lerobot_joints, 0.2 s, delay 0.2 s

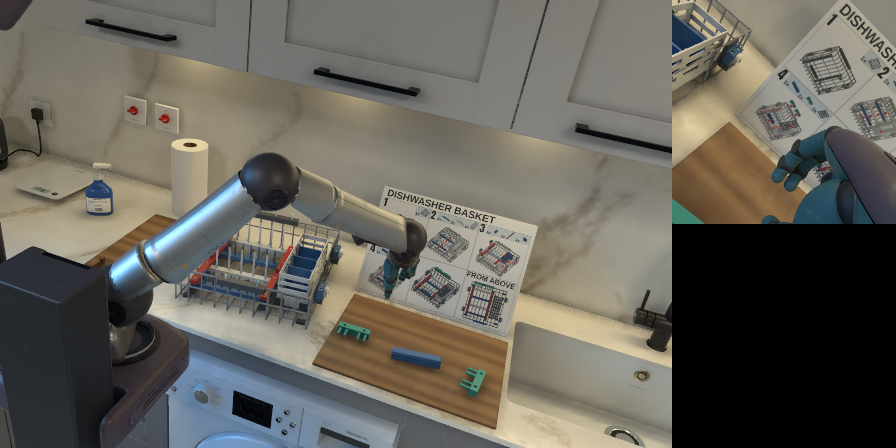R joints 65 45 20 73 27 47 -78, 509 -410 146, 2 1 -100, 99 16 2, 30, tips 15 24 124, 24 69 125, 7 69 125, -10 40 66, -21 39 60. Torso joints 785. Base. Camera -634 -571 900, 85 23 -47, 33 -94 13
{"j1.pos": 65.1, "j2.pos": 45.5, "j3.pos": 20.2, "j4.pos": 73.2, "j5.pos": 26.7, "j6.pos": 47.1, "j7.pos": -77.7, "grip.pos": 31, "thumb_x.pos": 15.1, "thumb_y.pos": 24.4, "thumb_z.pos": 123.8, "index_x.pos": 23.7, "index_y.pos": 68.9, "index_z.pos": 125.3, "middle_x.pos": 6.5, "middle_y.pos": 69.3, "middle_z.pos": 125.2, "ring_x.pos": -10.0, "ring_y.pos": 40.4, "ring_z.pos": 66.0, "little_x.pos": -21.0, "little_y.pos": 38.9, "little_z.pos": 59.8, "t1.pos": 784.6, "forward.pos": 0.0, "left.pos": 0.0, "turn_left.pos": 0.0}

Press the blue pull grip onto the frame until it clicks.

{"j1.pos": 71.3, "j2.pos": 57.3, "j3.pos": 18.3, "j4.pos": 57.8, "j5.pos": 24.1, "j6.pos": 56.7, "j7.pos": -84.3, "grip.pos": 31, "thumb_x.pos": 15.2, "thumb_y.pos": 24.3, "thumb_z.pos": 123.9, "index_x.pos": 23.7, "index_y.pos": 69.0, "index_z.pos": 125.3, "middle_x.pos": 6.4, "middle_y.pos": 68.9, "middle_z.pos": 125.2, "ring_x.pos": -10.1, "ring_y.pos": 40.4, "ring_z.pos": 65.8, "little_x.pos": -21.1, "little_y.pos": 39.0, "little_z.pos": 59.2, "t1.pos": 784.6, "forward.pos": 0.0, "left.pos": -0.1, "turn_left.pos": 0.0}
